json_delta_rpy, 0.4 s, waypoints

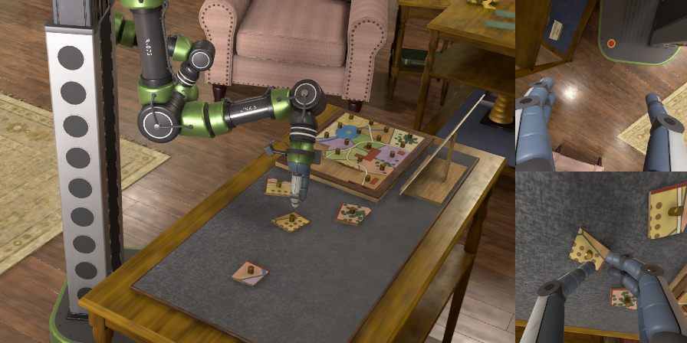R 439 -316 859, 2 0 -100, 17 99 0, 16, tips 0 -17 145, 12 16 146, -12 16 147. L 128 220 739, 16 0 -99, -99 0 -16, 126, tips 0 75 145, 12 -74 147, -12 -74 147. Base. Camera 345 -1796 1826, 0 85 -52, 100 4 6

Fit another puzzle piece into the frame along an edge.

{"right": {"position": {"x": -8.9, "y": -23.4, "z": -9.9}, "rotation": {"roll": -0.2, "pitch": 1.1, "yaw": -2.8}, "thumb": {"thumb_x": 0.0, "thumb_y": 0.5, "thumb_z": 0.2}, "index": {"index_x": 0.0, "index_y": 0.1, "index_z": 0.0}, "middle": {"middle_x": 0.0, "middle_y": 0.0, "middle_z": -0.3}}, "left": {"position": {"x": 0.1, "y": 0.0, "z": 0.0}}, "base": {"forward": 0.0, "left": 0.1, "turn_left": 0.0}}
